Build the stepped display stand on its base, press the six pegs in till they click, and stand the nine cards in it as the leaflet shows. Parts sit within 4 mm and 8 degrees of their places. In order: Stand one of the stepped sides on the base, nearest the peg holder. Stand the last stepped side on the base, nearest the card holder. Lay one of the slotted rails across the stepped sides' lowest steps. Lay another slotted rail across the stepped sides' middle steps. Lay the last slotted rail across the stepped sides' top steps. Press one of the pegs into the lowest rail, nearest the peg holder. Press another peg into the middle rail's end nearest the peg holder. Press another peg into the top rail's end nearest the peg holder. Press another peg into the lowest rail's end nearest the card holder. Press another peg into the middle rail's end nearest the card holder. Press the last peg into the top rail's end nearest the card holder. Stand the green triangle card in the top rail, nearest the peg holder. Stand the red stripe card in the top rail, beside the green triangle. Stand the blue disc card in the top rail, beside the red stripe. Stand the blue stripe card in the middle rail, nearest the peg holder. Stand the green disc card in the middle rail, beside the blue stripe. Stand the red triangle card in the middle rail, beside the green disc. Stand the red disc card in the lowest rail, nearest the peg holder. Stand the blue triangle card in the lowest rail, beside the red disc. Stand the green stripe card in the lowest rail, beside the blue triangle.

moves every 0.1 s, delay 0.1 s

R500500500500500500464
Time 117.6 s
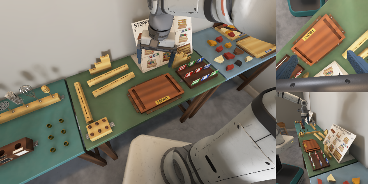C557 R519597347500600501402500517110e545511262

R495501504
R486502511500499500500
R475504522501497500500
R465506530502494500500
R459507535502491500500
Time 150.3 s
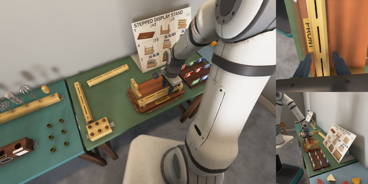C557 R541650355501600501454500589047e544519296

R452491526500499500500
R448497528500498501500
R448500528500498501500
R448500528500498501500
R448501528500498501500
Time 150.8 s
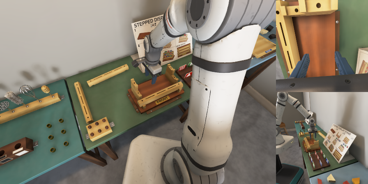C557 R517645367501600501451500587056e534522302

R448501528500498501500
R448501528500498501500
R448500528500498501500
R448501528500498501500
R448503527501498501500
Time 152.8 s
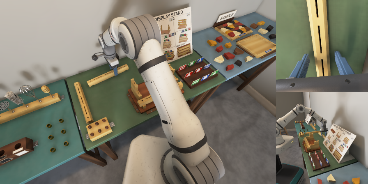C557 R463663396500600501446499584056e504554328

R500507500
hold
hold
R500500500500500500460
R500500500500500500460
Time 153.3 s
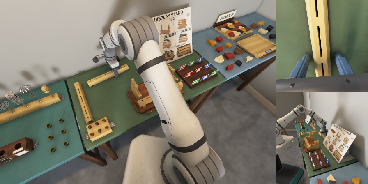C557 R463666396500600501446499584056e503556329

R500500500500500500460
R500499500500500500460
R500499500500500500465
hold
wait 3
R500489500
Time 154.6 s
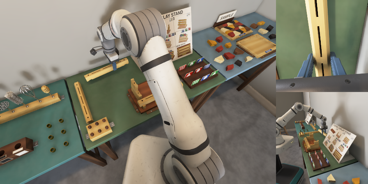C557 R464649395500600501446499584035e506549325

R521446490500502500500
R528452487
R538462483
R545472480499501500500
R550484478499502500500
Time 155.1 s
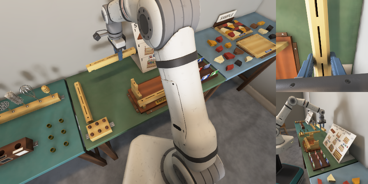C557 R478625389499600502448498586035e517533313

R553492476
R554498475
R554499475500501499500
R553500476500502499500
R553500476
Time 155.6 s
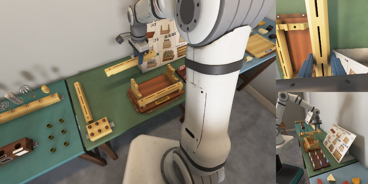C557 R505622377500600502450498587035e531522300

R554503476499501500500
R553508477499502500500
R549518478
R544527480
R532535486500501499500
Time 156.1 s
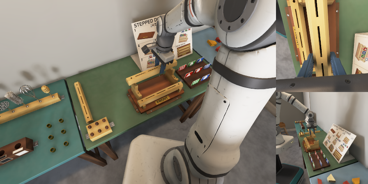C557 R529626367500600501453499588035e541516290

R520538492
R508532497
R503522498
R500511499
R500504500
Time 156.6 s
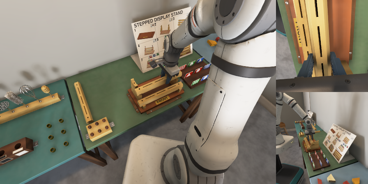C557 R539643362501600501453499588035e544519296

hold
hold
hold
R498501501
R496502502
R496503503
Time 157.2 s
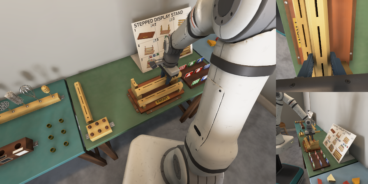C557 R539644362501600501453499588035e543519297

R497503503
R498504502
R499504501500500501500
R499504501
R500504500
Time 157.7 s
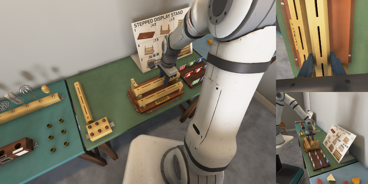C557 R538646364500600501453499588035e543520299

R500504500
R500503500
hold
R500500499
hold
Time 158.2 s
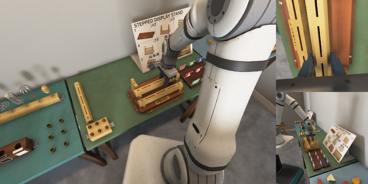C557 R538648364500600501453499588035e543521300

hold
R500500500
R500502500500500500512
hold
hold
hold
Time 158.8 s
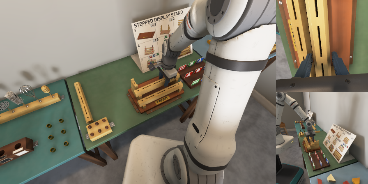C557 R538648364500600501453499588047e543521301

hold
hold
R500489500
R498477500
R487466498500498500500
R474465496500495500509
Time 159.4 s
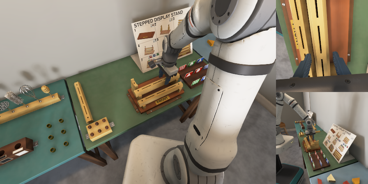C557 R537642363500600501453499588047e543519298

R460472496500490500500
R452483495500486500500
R450493495500483500500
R451497495500481500500
R452499495499480501500
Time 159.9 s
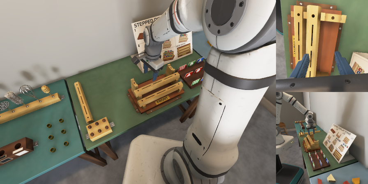C557 R515632361500600502435499576056e537517289

R452500494499481501500
R452500495500481501500
R451500494500481500500
R451500495500481500500
R452501495500481501500
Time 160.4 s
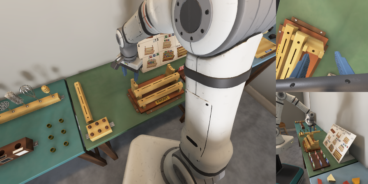C557 R493631358500600501415499552056e528519291

R453500495500481501500
R452500495500481501500
R451500495500481501500
R452500494499481500500
R453500494500480500500
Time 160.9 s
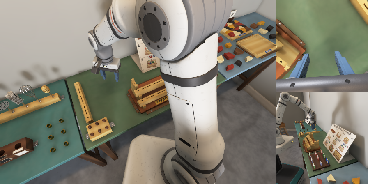C557 R468632355499600501402499521056e517523294

R452500495500480501500
R452500495500481501500
R452502495500481500500
R452505495500481500500
R454510495500481501500
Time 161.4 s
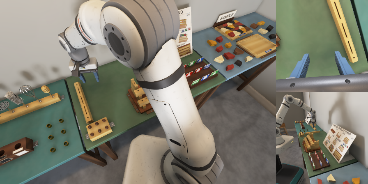C557 R443632352500600501401500486056e504529297

R456518495500482501500
R460527495500483500500
R469535497500487500500
R480538498500491501500
R491532499
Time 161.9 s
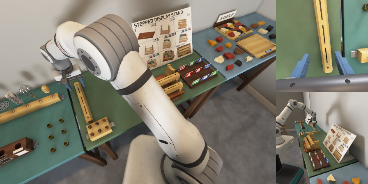C557 R421645350500600500410500456056e489541300

R497523500
R500512500
R500504500500500500500
R500500500
hold
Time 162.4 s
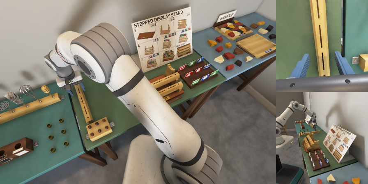C557 R419653350499600500412499453056e484547303

R500501500
R500508500
R500518500
R500525501
R500525501
R500520500
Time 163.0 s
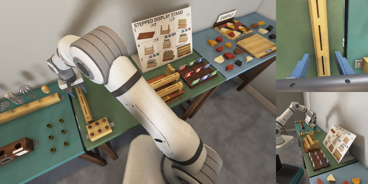C557 R419659350499600500412499453056e482550304

R500515500
R500508500
hold
hold
R500499499500500500460
R500500500500500500460
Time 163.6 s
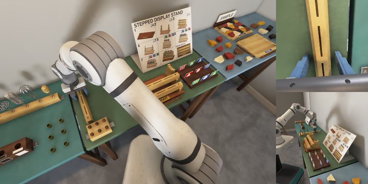C557 R419666350499600500412499453056e480553306

R500500500500500500460
hold
R500499500500500500460
R500499500500500500463
hold
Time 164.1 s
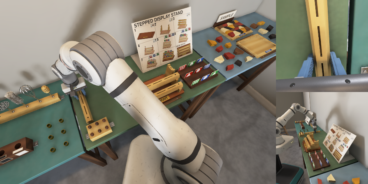C557 R419666350499600500412499453035e480553305

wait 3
R500489500
R501477500500499500500
R505462500500495501500
R510453501499490501500
R519450502498483501500
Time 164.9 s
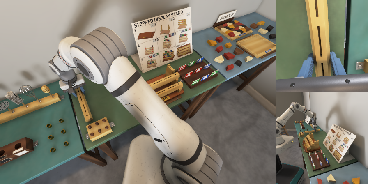C557 R420658350499600501413499451035e483548304

R527454503498478502500
R537463505498475502500
R545470506497475502500
R550480507497475502500
R553487507497475501500
